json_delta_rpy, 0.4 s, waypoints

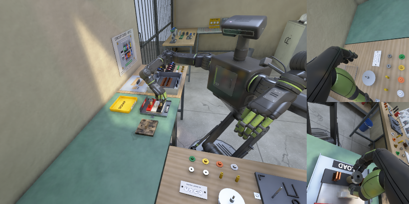R 421 -232 929, 1 1 -100, -58 82 0, 35, tips 14 22 124, 24 72 125, 7 72 125, -10 40 66, -22 39 60. L 337 371 1172, 0 0 -100, -100 0 0, 96, tips 15 12 123, 21 -106 124, 4 -106 125, -13 -107 122, -28 -104 102. Base. Camera 739 587 1537, -25 -78 -58, -93 36 -8

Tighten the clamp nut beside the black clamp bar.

{"right": {"position": {"x": 2.7, "y": 1.2, "z": 0.0}, "rotation": {"roll": -0.4, "pitch": -0.1, "yaw": 49.3}, "thumb": {"thumb_x": 0.0, "thumb_y": 0.1, "thumb_z": 0.0}, "index": {"index_x": 0.0, "index_y": -0.1, "index_z": 0.0}, "middle": {"middle_x": 0.0, "middle_y": -0.3, "middle_z": -0.1}, "ring": {"ring_x": -0.1, "ring_y": 0.0, "ring_z": 0.0}, "little": {"little_x": 0.3, "little_y": -0.1, "little_z": 0.0}}, "left": {"position": {"x": -0.2, "y": 0.9, "z": -0.6}}}
